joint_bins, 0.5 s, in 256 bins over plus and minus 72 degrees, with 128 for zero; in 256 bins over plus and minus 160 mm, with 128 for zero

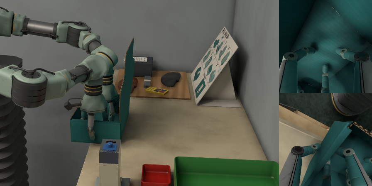R joints 77 29 -84 93 -137 110 122, 517 -128 30, 0 0 -100, 5 100 0, 14, tips 0 -22 145, 6 9 141, -6 9 141. L joints 82 13 -93 79 -129 101 99, 539 30 16, 1 1 -100, 44 90 1, 59, tips 0 40 145, 34 -20 144, -29 -17 144. Torso joints 317. Base. Camera 723 -1578 707, -3 94 -34, 100 5 3

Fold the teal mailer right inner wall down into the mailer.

128 128 128 128 128 128 128 7 128 133 126 123 125 125 133 126 125 128 128 128 128 128 128 128 113 128 128 128 128 128 128 128 128 128 128 128 128 128
